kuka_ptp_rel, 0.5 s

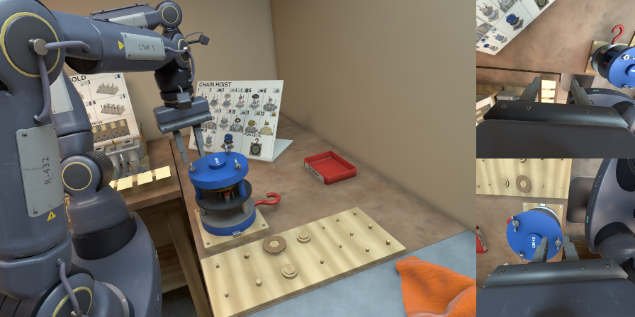R joints -51 27 0 91 -13 79 138, 329 62 245, 0 -1 -100, -99 -14 0, 30. L joints -6 0 -11 87 -20 92 -5, 371 348 313, 0 0 -100, 1 -100 0, 62. Torso joints 458. Base. Camera 300 -563 525, 18 87 -45, 95 -28 -16

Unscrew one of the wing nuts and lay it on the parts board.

R: PTP_REL {A1 -2.42, A2 2.85, A3 -0.68, A4 0.21, A5 0.50, A6 -2.80, A7 8.20}
L: PTP_REL {A1 -0.03, A2 -0.05, A3 0.00, A4 0.03, A5 -0.01, A6 0.01, A7 0.02}
